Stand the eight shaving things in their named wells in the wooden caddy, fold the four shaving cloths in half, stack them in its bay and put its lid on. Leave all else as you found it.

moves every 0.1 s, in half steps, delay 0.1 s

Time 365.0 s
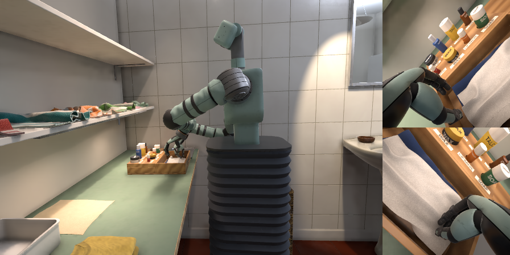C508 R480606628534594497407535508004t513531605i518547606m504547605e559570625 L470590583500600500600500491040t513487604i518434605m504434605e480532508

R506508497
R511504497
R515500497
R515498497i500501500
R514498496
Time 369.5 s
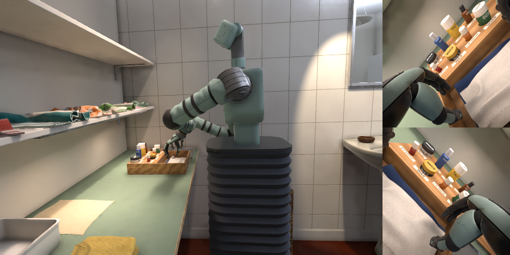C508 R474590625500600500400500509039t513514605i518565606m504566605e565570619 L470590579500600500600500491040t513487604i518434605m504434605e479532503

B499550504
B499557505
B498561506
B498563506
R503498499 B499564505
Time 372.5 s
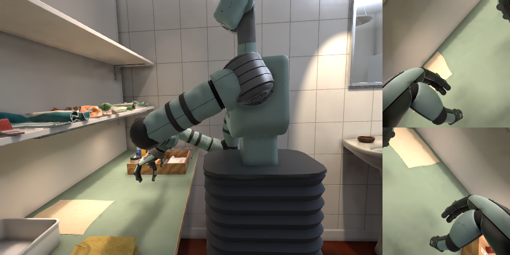C508 R452591531500600500400500505039t513514605i518565606m504566605e543573537 L449591485500600500600500494040t513487604i518434605m504434605e468531410

R452504430499502502500e450498474 L449506431499502502500e488486436
R453504432e450492488 L449506431500502500500e491486438
R453504432499502502500e446490495 L448506432500502500500e495486440
R454502431e442484497 L447504431500502500500e497486443
R453506432499502502500e440480501 L447504431500502500500e501486445
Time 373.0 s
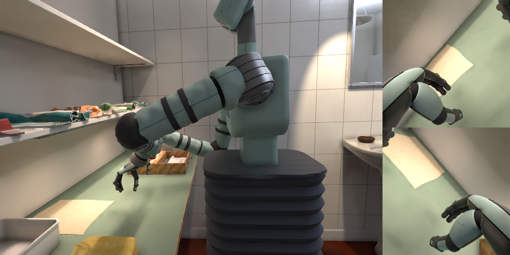C508 R438593512499600500400499508039t513514605i518565606m504566605e529572530 L434593465499600500600501492040t513487604i518434605m504434605e465527392

R452506434499502502500e440480489 L447506431499502502500e502486451
R450510438499502502500e438476488 L447512436499502502500e502490460
R446516440499502502500e430466498 L444516441502502501500e503494470
R443526454e431462496 L439524452502502501500
R440534464499502502500e433460488 L437534460
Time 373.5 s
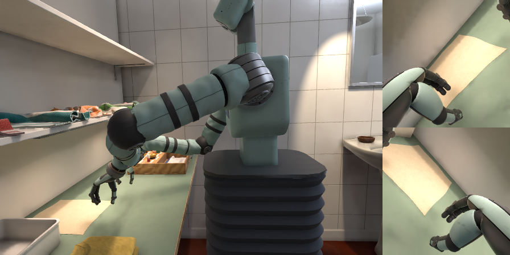C508 R423597494499600501401499510039t513514605i518565606m504566605e511565528 L418597447499600500599501490040t513487604i518434605m504434605e465524380

R442534472e437458485 L440536469499502502500
R447532480e447462475 L446534474
R457526483e460470469 L458528481
R468518487e468474471 L467520486
R480510491499500502500 L479512493
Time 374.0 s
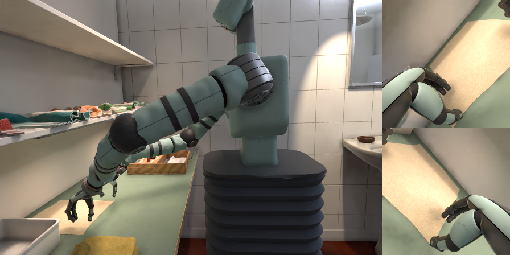C508 R408607486499600501401499511039t513514605i518565606m504566605e496555521 L402607438498600500599502488040t513487604i518434605m504434605e466527383

R490504494 L489506496
R497502498
hold
L503496499
hold
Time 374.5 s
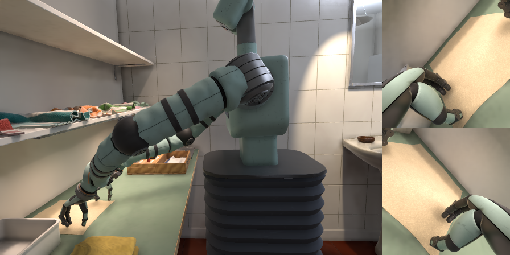C508 R404609484498600500401498511039t513514605i518565606m504566605e492552518 L398609437498600500599502489040t513487604i518434605m504434605e466528386

hold
hold
hold
L503496502
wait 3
R503498502 L502498501
R503500502 L502500501
R502504501 L503504499
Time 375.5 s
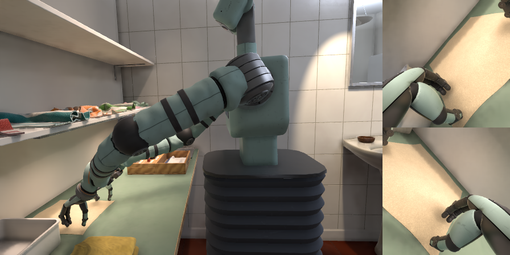C508 R404610485498600500401498511039t513514605i518565606m504566605e493553518 L398610437498600500599502489040t513487604i518434605m504434605e466528386

R501506498 L504506500
R503506499 L504508500
R502508501 L503508499
R502506501 L502506501
R502504501 L502504501
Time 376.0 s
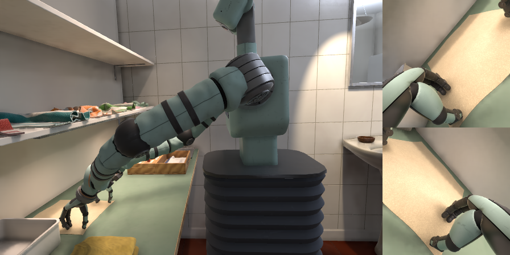C508 R404612485498600500401498511039t513514605i518565606m504566605e492552517 L398612437498600500599502489040t513487604i518434605m504434605e467530388

hold
R503500499 L503502499
hold
Rt500499500
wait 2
R502502501 Lt501500501
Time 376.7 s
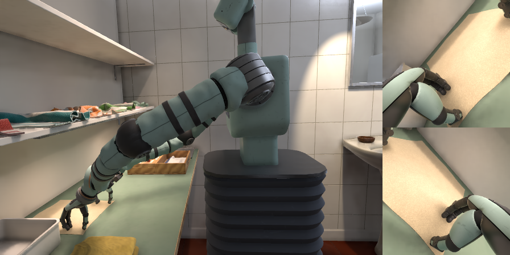C508 R404613485498600500401498511039t513514604i518565606m504566605e492552516 L398613437498600500599502489040t512487604i518434605m504434605e467531388

hold
Rt500499500
hold
Rt500503500i500497500m500499500 L500504500t501497500i500502500m500501500
R502502501t501511499i499492499m500496500 Lt501492498i500506499m500503499
R500504500t501519497i499487498m500494499 Lt501496500i500502500m500501500
Rt502520496i499488497m500493499 Lt500499500m500501500
R499502502t501513497i500494498 L500502500
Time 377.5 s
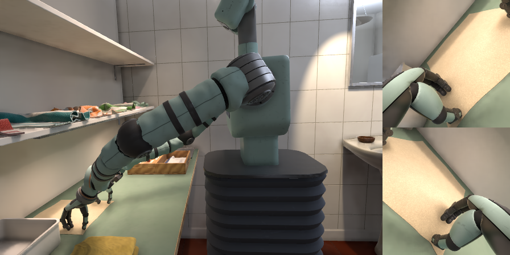C508 R404613484498600500401498511025t512521604i517556604m504562605e492552516 L399613437498600500599502489035t512485604i518438605m504436605e467531389

Rt501504500i500498500m500496500
R502502501t500498501i500501501 L500504500t501497500i500502500
Rt499493502i500505502m500500501 Lt501488498i500508499m500503499
Rt499488502i501508501m500503501 Lt502478495i500514497m500506498
R502502501t499487502i501509501m500503501 Lt503473493i500516496m500508498
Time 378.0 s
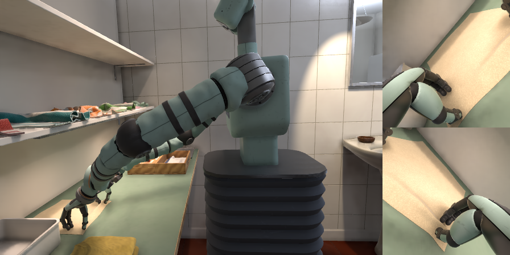C508 R404613485498600500401497511015t513528602i517554604m504559605e492552516 L399613437499600500599501489033t512484604i518441605m504438605e467531389

Rt499487502i501508501m500503501 Lt500503501i500495501m500499501
R500498500500500500500t499488502i500507501 L500498500500500500500t499514503i500489502
Rt499487502m500504501 Lt498521504m500495502
Rt500489501i500502500 Lt499517502i500492501
Rt500490501i500499500 Lt499516501m500497501
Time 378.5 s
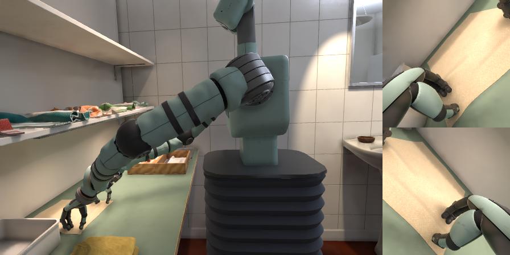C508 R403613484498600500401498511033t513518604i518564606m504563605e491551516 L398613437498600500599502489028t513479604i518439605m504439605e467531389

Ri500498500m500499500 Lt499514501i500499500
Lt500513501m499498501
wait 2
Rt500495500 Lt500507500
Lt500506500
Rt500496500 Lt500505500
hold
R504502500t500497501 Lt500504500m501499500
L505504498501500503500t500503500
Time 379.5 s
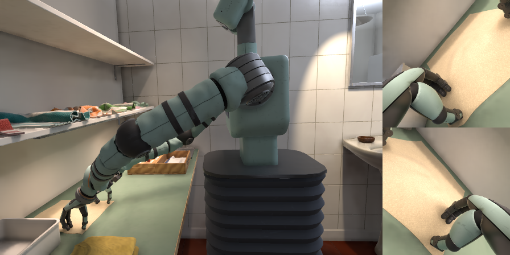C508 R403613484498600500401498511035t513515604i518562606m504562605e491552516 L398613437499600500599502489037t513487605i518438605m503437606e467531389

R503504502t500498501
Rt500500501i500498500m500498500 L504506500t500502501
Rt500505499i500496499m500498499
Rt501516497i500489498m500494499 Lt500502501m500501500
Rt500502499i500499500m500499500 L500506500
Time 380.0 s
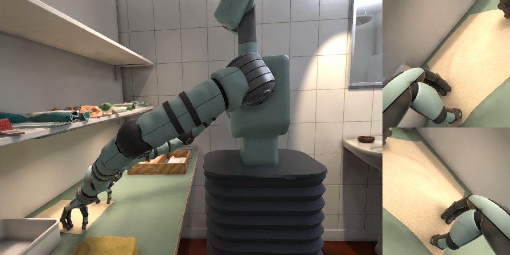C508 R403613484498600500401498511032t513516605i518561605m504561605e491551516 L398613437498600501599502489035t512485605i518438605m504437606e467531389

Rt500502500 Lt500502500
R499504502t499498500i500505501
Rt499498500m500502500 Lt501501500
Lt501500500
R502506501m500502500
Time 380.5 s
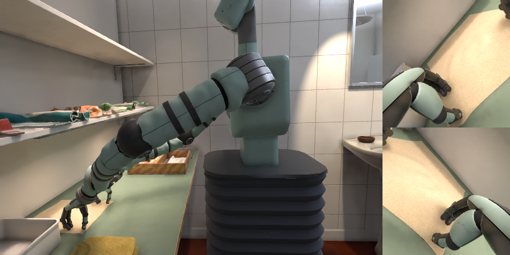C508 R403613485498600500401498511028t513519604i518560605m504559605e491551516 L398613437498600501599502489035t512486605i518438605m504438606e467531389

Rt499498501 L503504499t501499500
hold
R502504501 Lt501499500
L500506500
Rt500497501 Lt501498500
Lm499500499
Rm500499500
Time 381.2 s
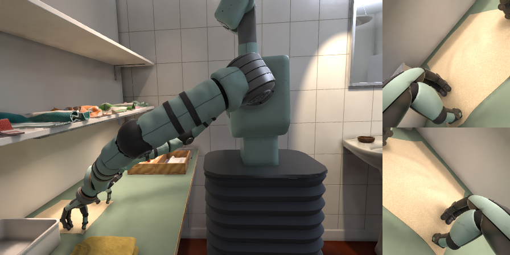C508 R403613484498600500401498511028t512520605i518560605m504561605e491551516 L398613437498600501599502489035t512485604i518438605m503438605e467531389

Lt502497500
Rt501496500 Lt502496500
hold
hold
Lt502496500
Rt501496501 Lt502495500
hold
hold
R501506503t501495501 Lt502494500
hold
Lm501500501
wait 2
Lt502494500
hold
L500504500
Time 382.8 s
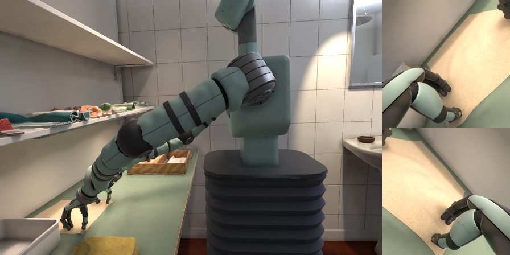C508 R403613484498600500401498511029t513519604i518560605m504560605e491551515 L399613437498600501599502488033t512484605i518438605m504438605e467531389

hold
R503508502 L500506500t503494499
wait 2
R502506501t500499500i500499500m500499500 Lt502495499i500502500m500503500
Rt500504500i500497500 L498504499t501493499m500502499
Rt500501500i500499500 Lt502481495i500510498m500506498
Rt501506499i500496499m500499500 L497504501t503470490i499517495m500509497
R501506503t501514497i500492498m500496499 Lt503468487i499519494m500510497
Rt502517496i500490498m500495499 L500502500t501482493i500512496m500508498
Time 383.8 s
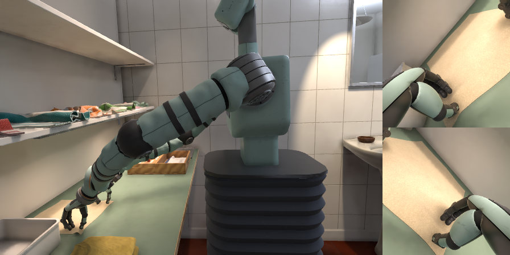C508 R403613484498600500401498511026t512519604i518558605m504559605e491551515 L398613437498600501599502489012t514470602i517447603m504443604e467531389

Rt502518495i499491497m500495498 L502502501t500496499i500505499m500503500
Rt502518494i499491497m500494498 L502502501t499501501i500502500m500500501
Rt501507498i500496499m500495500 Lt499504503i500501501m500498502
Rt500499501i500500501m500498501 Lt498506503i500499501
R501502503t500497501i500501501 L502504501t499506503i500498502
